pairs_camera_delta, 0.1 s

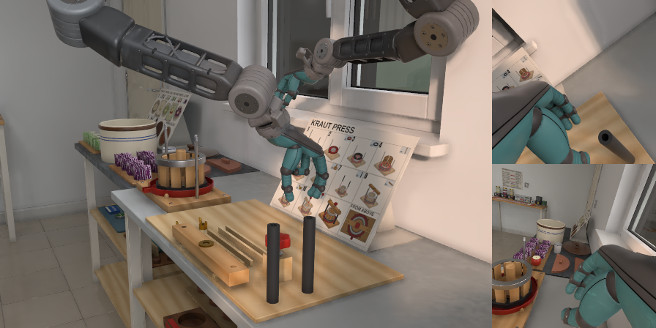R 100 -175 1447, -45 86 25, -28 -40 87, 20, tips 15 29 124, 23 64 125, 6 64 126, -10 40 66. L 108 55 943, -1 97 24, -87 11 -48, 40, tips 15 -19 125, 23 -74 125, 6 -74 126, -10 -40 66. Base. Camera 466, 0 -97 -22

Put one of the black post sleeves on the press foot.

R: position x=+0 y=+0 z=+0 thumb thumb_x=+0 thumb_y=+0 thumb_z=+0 index index_x=+0 index_y=-1 index_z=+0 middle middle_x=+0 middle_y=+0 middle_z=+0 ring ring_x=+0 ring_y=+0 ring_z=+0 | L: position x=+13 y=+14 z=-23 rotation rx=+0.1 ry=+0.8 rz=+0.1 thumb thumb_x=+0 thumb_y=+0 thumb_z=+0 index index_x=+0 index_y=+0 index_z=+0 middle middle_x=+0 middle_y=+0 middle_z=+0 ring ring_x=+0 ring_y=+0 ring_z=+0 | base forward=+0 left=+0 turn_left=+0.0
